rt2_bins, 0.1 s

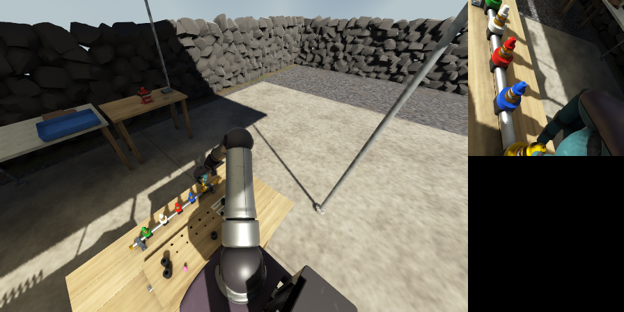R 568 -210 100, 0 0 -100, 62 78 0, 2, tips 15 34 125, 16 56 126, 6 45 63, -10 42 56, -22 42 51. Base. Camera 1 92 886, 51 -53 -68, -72 -69 0

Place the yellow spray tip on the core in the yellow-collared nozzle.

0 128 128 128 128 128 128 255 128 128 128 128 128 128 128 128 128 128 128 128 128 128 128 128 128 128
